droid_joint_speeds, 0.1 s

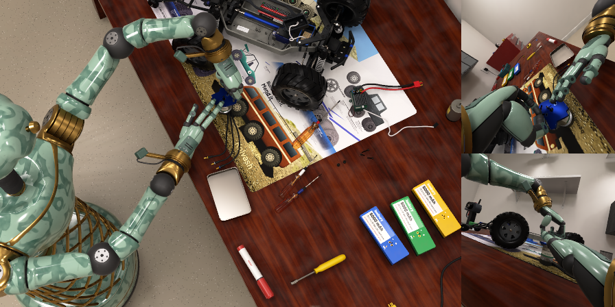R joints 84 -23 89 56 97 9 -160, 340 322 769, -21 73 -65, 54 64 54, 25, tips 46 87 63, 23 121 81, 4 129 86. L joints 144 68 50 60 -55 -80 -42, 410 401 822, 1 0 -100, -86 51 -1, 0, tips 15 -32 90, 16 -45 91, 6 -37 55. Torso joints 419. Camera 682 -334 2443, -13 34 -93, 95 31 -2

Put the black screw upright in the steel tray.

[0.00, 0.00, 0.00, 0.00, 0.00, 0.00, 0.01, 0.88, 0.000, 0.000, 0.000, 0.000, 0.000, 0.000, 0.000, 0.000, 0.000, 0.03, -0.02, 0.00, 0.00, 0.00, -0.03, 0.03, 1.00, 0.000, 0.000, 0.000, 0.000, 0.000, 0.000, 0.000, 0.000, 0.000, 0.000]
